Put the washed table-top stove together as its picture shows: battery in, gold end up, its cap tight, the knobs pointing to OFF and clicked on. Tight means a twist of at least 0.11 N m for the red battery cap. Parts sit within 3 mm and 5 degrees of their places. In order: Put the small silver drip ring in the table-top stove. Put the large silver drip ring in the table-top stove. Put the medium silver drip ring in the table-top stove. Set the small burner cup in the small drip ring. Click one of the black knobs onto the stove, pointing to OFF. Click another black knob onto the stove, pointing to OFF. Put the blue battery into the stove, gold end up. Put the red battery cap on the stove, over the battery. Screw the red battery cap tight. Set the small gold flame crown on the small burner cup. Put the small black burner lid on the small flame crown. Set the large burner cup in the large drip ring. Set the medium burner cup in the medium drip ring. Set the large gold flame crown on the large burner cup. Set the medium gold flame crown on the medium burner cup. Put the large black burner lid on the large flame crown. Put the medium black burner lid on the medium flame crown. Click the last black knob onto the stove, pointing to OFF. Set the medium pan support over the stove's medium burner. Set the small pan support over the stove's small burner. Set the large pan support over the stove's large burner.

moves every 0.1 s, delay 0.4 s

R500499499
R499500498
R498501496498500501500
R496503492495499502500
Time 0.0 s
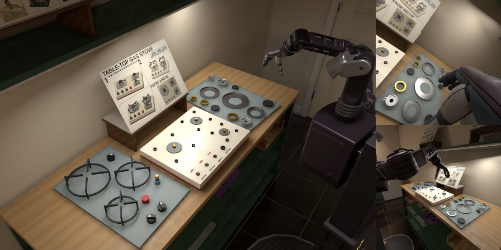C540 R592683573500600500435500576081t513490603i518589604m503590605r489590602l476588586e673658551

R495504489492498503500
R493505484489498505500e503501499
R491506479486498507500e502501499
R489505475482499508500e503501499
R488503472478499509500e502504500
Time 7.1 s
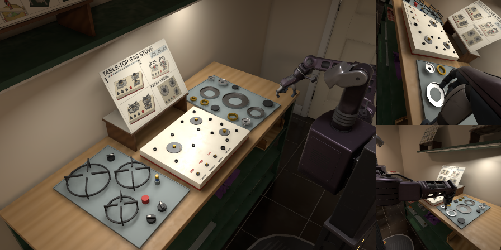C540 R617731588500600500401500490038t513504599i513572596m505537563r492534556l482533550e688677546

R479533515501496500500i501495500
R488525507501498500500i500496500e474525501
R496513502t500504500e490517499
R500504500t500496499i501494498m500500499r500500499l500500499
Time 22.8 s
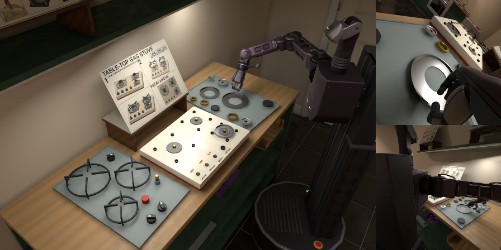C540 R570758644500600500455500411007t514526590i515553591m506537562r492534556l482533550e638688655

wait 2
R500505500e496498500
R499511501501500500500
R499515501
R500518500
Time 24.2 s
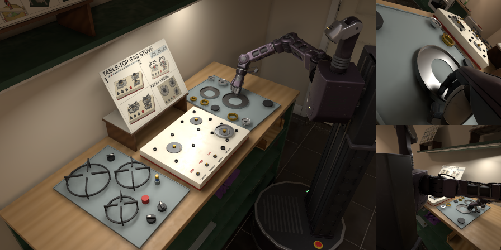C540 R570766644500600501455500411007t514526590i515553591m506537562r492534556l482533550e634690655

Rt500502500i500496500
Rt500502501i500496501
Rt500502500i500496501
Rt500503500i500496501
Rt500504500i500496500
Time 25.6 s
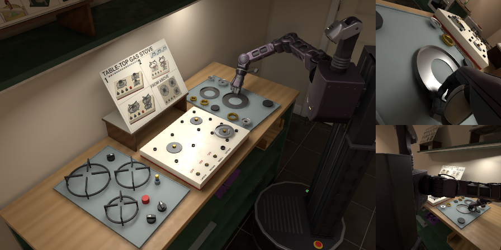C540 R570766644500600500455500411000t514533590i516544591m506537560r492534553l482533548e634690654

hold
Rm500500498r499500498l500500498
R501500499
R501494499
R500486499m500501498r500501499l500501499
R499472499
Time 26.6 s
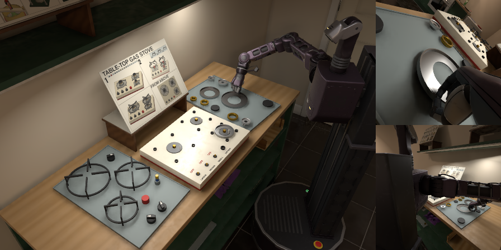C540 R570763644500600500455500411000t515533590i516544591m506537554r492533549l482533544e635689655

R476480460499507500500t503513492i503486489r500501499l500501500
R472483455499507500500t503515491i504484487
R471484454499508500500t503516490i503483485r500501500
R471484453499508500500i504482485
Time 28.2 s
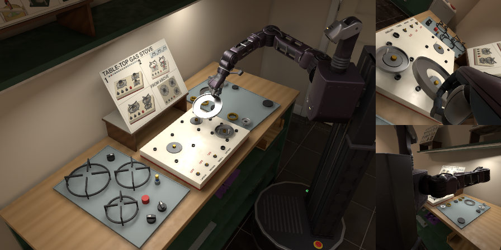C540 R531729583501600501426501433000t514533590i516544592m506538552r492536547l482535543e599673638

R471501453500509501500
R471502453500508501500
R471504454500508501500
R473509457500508501500e485513444
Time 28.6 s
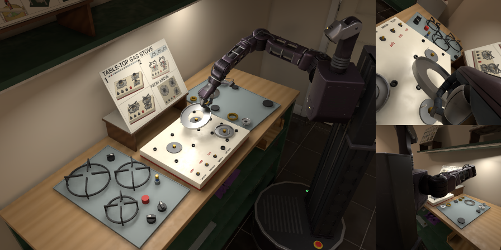C540 R518730562501600501418501443000t514533590i516544592m506538552r492536547l482535543e584670620

R477513464500507502500e490515449
R484511475500505502500
R491508485500503501500
R496504494
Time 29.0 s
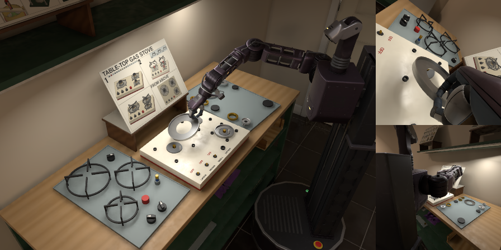C540 R505731541501600501412502453000t514533590i516544592m506538552r492536547l482535543e574674597

hold
hold
hold
hold
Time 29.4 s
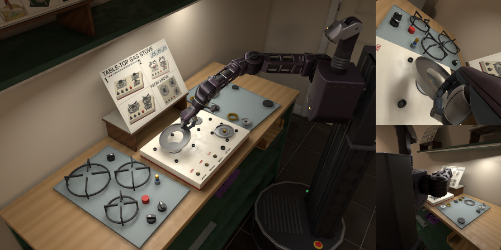C540 R498736529501600501408501460000t514533590i516544592m506538552r492536547l482535543e571680580

R501499500t504516491i504483485
hold
hold
R502505498
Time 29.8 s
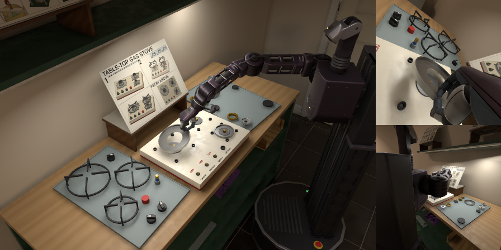C540 R498737529501600501408501460000t514533590i516544592m506538552r492536547l482535543e571680579

R503511496
R502515496500500501500
R501516498
R501517499e501523501
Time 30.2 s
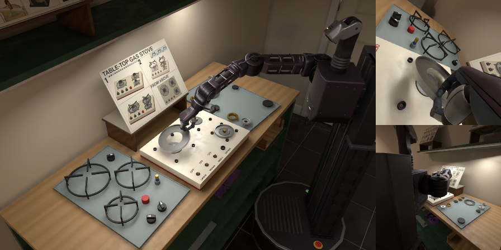C540 R498737529501600501408501460000t514534590i516544592m506538552r492536547l482535543e571680579

R501517499e501524500
R501516500e502518499
R501513499e502513498
R501512499e501512497
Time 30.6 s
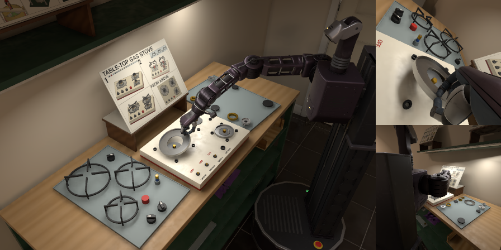C540 R498743528500600501408501460000t514533590i516544592m506538552r492536547l482535543e571684578

R500510500e501510497
R501509500e500509497
R501507499e501508497
R501504499e501507498
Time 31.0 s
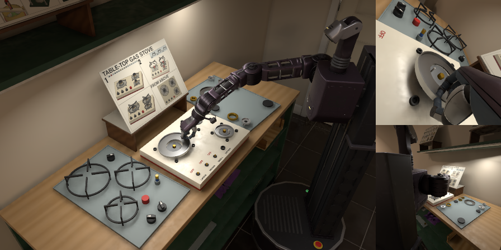C540 R498750528500600501408500460000t514533590i516544592m506538552r492536547l482535543e572693577

R501502500
R501501500
hold
hold
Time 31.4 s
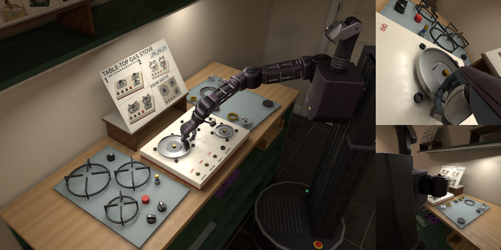C540 R498754528500600501408500460000t514533590i516544592m506538552r492536547l482535543e572697576

Rt503513493i503486489
Rt501504498i501495497
Rt500499500i500501500
Rt500497500i500503500
Rt500494500i499506500
Rt500492500i498510500m500499504r500500501l501498502
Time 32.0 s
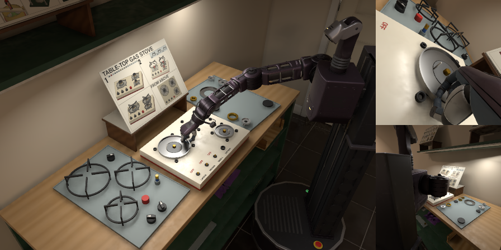C540 R498755528500600501408500460000t514533591i516544592m506538552r492536547l482535543e572698576

Rt500495500i499507500m500500505r500498505l500499502
Rt500498500m500500505r500499504l500498505
R501498500m499500505l500499503
R501491500m499500504r500498503
R502483502500501500500m500499504r500498503l501499502
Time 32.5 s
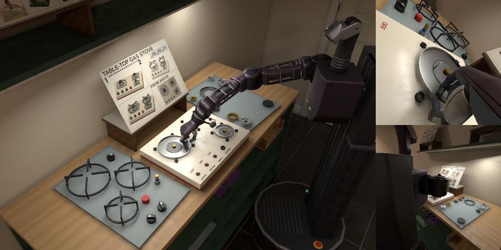C540 R498755528500600501408500460005t514527591i515551592m506537554r492536548l482534544e572698576

R506479512500504500500
R510480523500506500500
R515486537500510500500m500500501r500501501l500500501
R520491546499513500500
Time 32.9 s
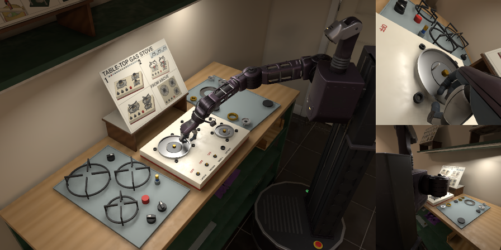C540 R498753528500600501408500461007t514526591i515553592m505537560r492534552l482533547e572697577

R521492550499514500500
R522493551500514499500r500500501l500501501e516491548
R522495552500514499500e517491543
R521498552500514499500e520495540
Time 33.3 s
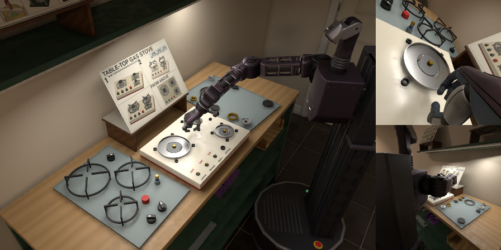C540 R503746540499600501404500472006t514526591i515553592m506536562r492533555l482532549e573691591

R521503551500514499500e522499537
R521508550500514499500e524501535
R520510549500514500500
R521510549500513500500
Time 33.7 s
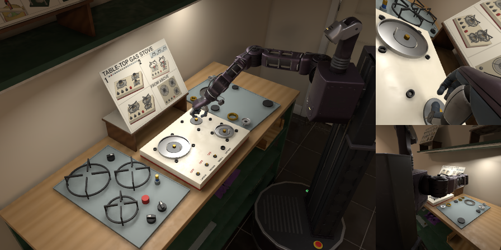C540 R512743563499600500400499493006t514526591i515553592m505536562r492533556l482533550e579688613

R521510549500513499500
R520510550501514499500
R520511549501514500500e526501521
R521511550500514500500
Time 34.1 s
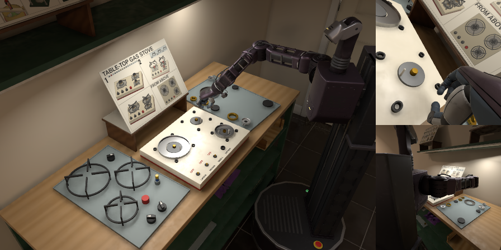C540 R521747586499600499401499514006t514526591i515553592m505536562r492533556l482533550e590688629

R521510549500513500500
R521511550500514500500
R520510549500514500500
R519510545501513500500
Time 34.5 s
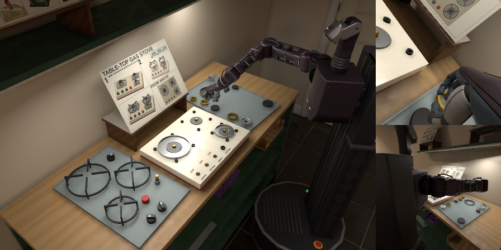C540 R529752608499600500406499534006t514526591i515553592m505536562r492533556l482533550e602690640

R514508535501510500500
R510505523500506499500e509498504
R505502511500503499500e504497502
Re502498501
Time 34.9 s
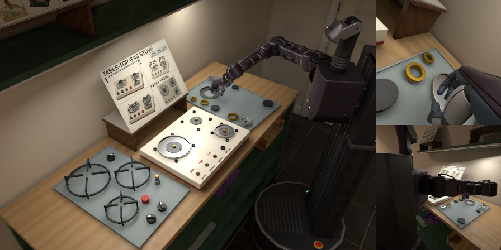C540 R538756630499600499415500553006t514526591i515553592m505536562r492533556l482533550e615691648

hold
hold
hold
hold
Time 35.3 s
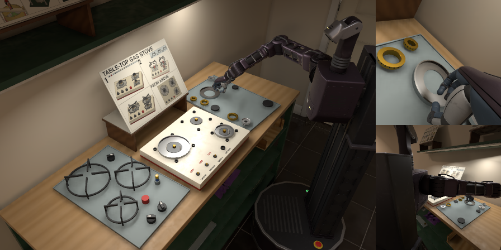C540 R541759639500600499420500560006t514526591i515553592m505536562r492533556l482533550e620691650

R500500498
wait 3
R500503499
R499509500501500500500
R499514500
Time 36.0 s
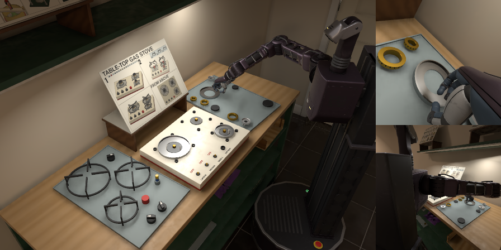C540 R541759639500600499420500560006t514526591i515553592m505536562r492533556l482533550e620691650

R500516499
R500512499
R501506499
R501502499
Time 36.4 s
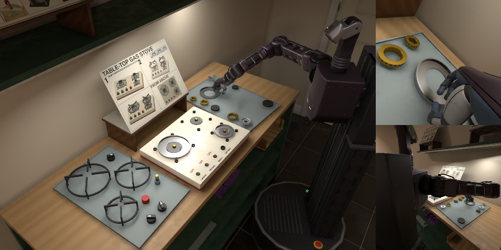C540 R541762639500600500420500560006t514526591i515553592m505536562r492533556l482533550e619692650

hold
Rt500504500i500495501
hold
Rt500504500i500495500
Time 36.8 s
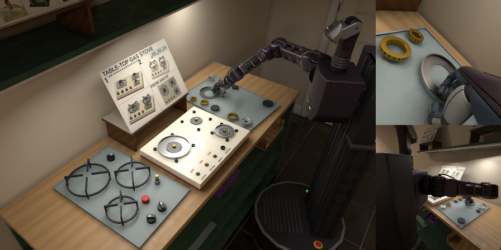C540 R541766639500600500420500560006t514526591i515553591m505536562r492533556l482533550e618694649

Rt500503500i500495500
Ri500495500
Rt500503500
Rt500504500i500500501
Rt500504500
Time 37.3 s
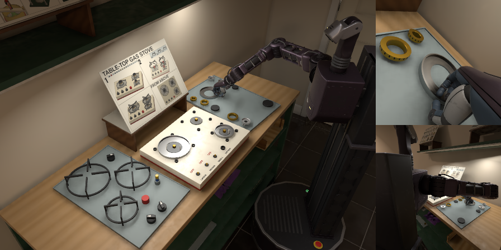C540 R541766639500600500420500560001t514529591i515549592m505536562r492533556l482533550e618694649

Rt501502498i501497499
Rt501506495i501492495m500500498r500500498l500500498
Rt502511492i503487492m500500497
Rt502513492i503487492r500500497l501500498
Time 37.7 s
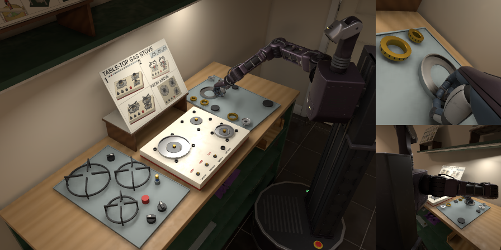C540 R541766639500600500420500560000t514533591i516545592m505536562r492533556l482533550e618694649

R500500499m500500497l501500498
Rm500500497r500500498
Rr500500498l500500498
Ri503488491m500500497r500500498l500500498
hold
Rm500500497r500500498l500500498
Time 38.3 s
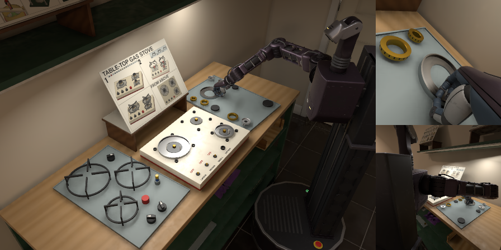C540 R541766639500600500420500560000t515532590i516543591m506537559r492533553l483533548e618694649

hold
R500500499
R501495499m500501498r499501498l500501499
R501488499
R500475499
R501465496500499500500
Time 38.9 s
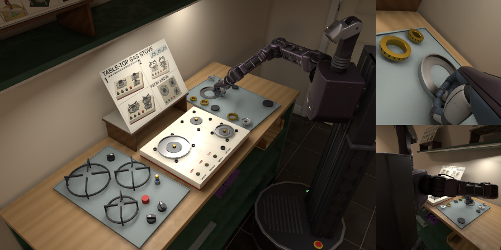C540 R541766639500600500420500560000t515532590i516543591m506537554r492533550l482533545e618694649

R505466487500496500500
R509471477500492500500
R511479465500486500500e506491503
R511485455500482500500e501492501
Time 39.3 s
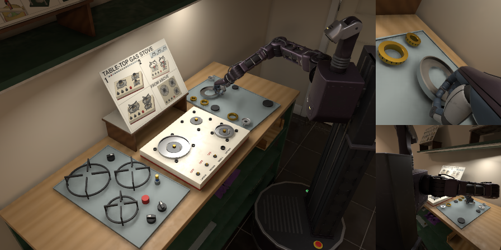C540 R541761639500600500420500560000t514533590i516544592m506538553r491534548l482534544e619692650

R508487452500481500500
R503488453500481500500
R498488454500481500500
R494488456500481500500
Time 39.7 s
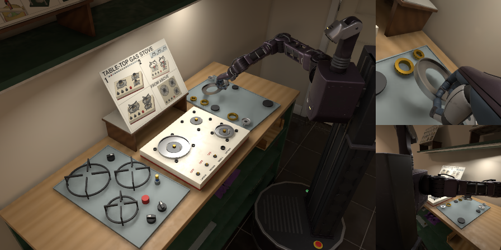C540 R544748630500600500413500549000t514533590i516544592m506538553r491534548l482534544e622688651

R488487459500481500500
R484487461500481500500
R478487462500480500500e474492486
R474488463499480500500e471491482
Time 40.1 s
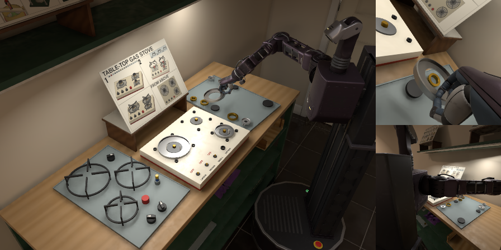C540 R546743610500600501403499523000t514533590i516544592m506538553r491534548l482534544e618686650

R469492465499481500500e469494479
R466498468500482500500
R468504475500485501500
R475509482500489501500i503487490r500501499l500501499
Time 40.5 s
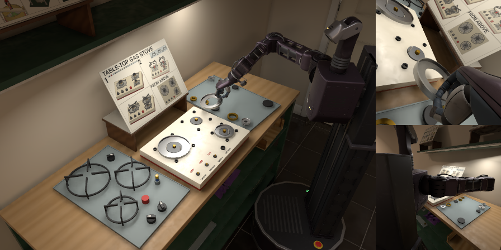C540 R539738593500600501400500493000t514533590i516544592m506538553r491534548l482534544e607684644

R485510489500493501500
R493509495
R498505498500499501500
hold
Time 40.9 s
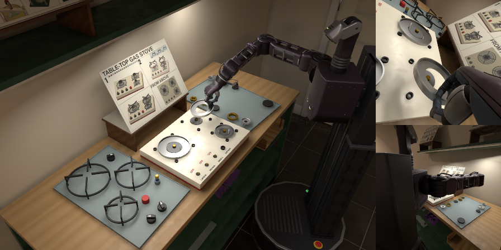C540 R525737579500600500406501467000t514533590i516544592m506538553r491534548l482534544e594683634

hold
hold
hold
hold
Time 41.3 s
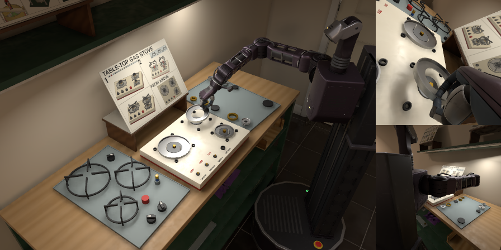C540 R520741576500600501408500460000t514533590i516544592m506538553r491535547l482535543e591685630

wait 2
R499505501
R497511503
R498515502
R500516500
R501515499
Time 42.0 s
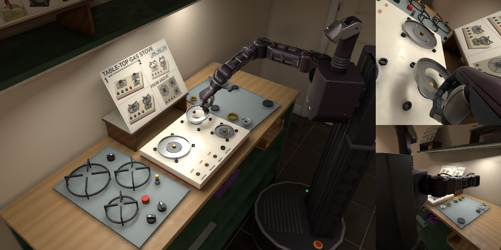C540 R520741576500600501408500460000t514533590i516544592m506538553r491535547l482535543e591685630

R501513499
R501512499
R501510499
R501509499
